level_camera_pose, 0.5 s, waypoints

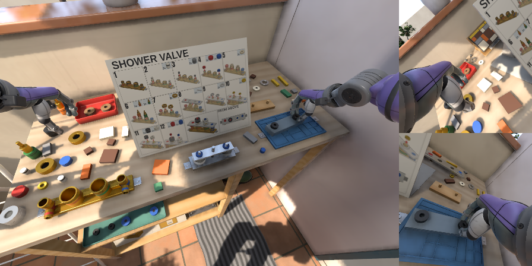R 360 438 429, 0 100 0, -10 0 99, 19, tips 15 30 124, 24 64 125, 7 64 125, -10 40 62. L -378 345 317, 0 100 0, 1 0 -100, 52, tips 15 -13 124, 23 -80 125, 6 -80 126, -10 -40 66. Base. Head 0 52. Camera 488, 0 78 62, 100 0 0
R590609357500600500490500599019t500500500i500500500m500500500r500500500 L405586329500600500501500400052t500500500i500500500m500500500r500500500 B500500500 E500500

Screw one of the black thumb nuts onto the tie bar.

R577597351500600500495500600004t501513497i499492498m499493497r500501496 Lm500501500
